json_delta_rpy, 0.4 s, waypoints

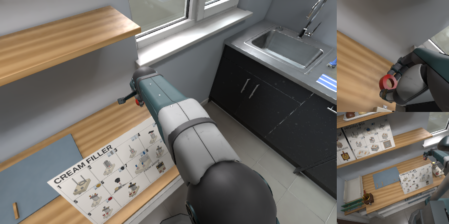R -17 695 268, 0 0 -100, -9 100 0, 31, tips 16 23 124, 22 69 125, 4 70 125. Base. Head 72 54. Camera -35 243 787, 18 55 -81, 95 -32 0

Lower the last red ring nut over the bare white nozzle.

{"arm": {"position": {"x": -1.2, "y": -0.3, "z": 0.7}, "rotation": {"roll": 0.0, "pitch": -0.1, "yaw": 0.0}, "grip": 0.17, "thumb": {"thumb_x": 0.9, "thumb_y": 15.1, "thumb_z": -3.3}, "index": {"index_x": -0.8, "index_y": -10.6, "index_z": -2.8}, "middle": {"middle_x": 0.3, "middle_y": -4.5, "middle_z": -0.9}}, "base": {"forward": 91.7, "left": -4.5, "turn_left": -5.9}, "head": {"pan": -0.1, "tilt": 0.0}}
